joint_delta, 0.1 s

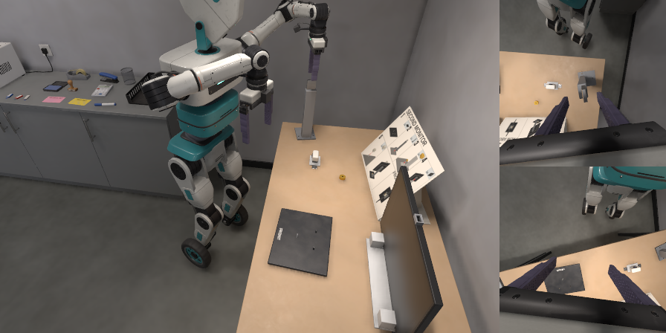R joints 124 39 -99 103 -62 97 -116, 409 -163 338, 0 0 -100, 0 100 0, 128. L joints 148 63 -125 108 118 -101 75, 379 337 346, 0 0 -100, -58 81 0, 70. Torso joints 390. Base. Camera 928 -945 965, -44 62 -65, 83 56 -2

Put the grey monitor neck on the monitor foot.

R500499500499500500500500 L486509496514486515503500
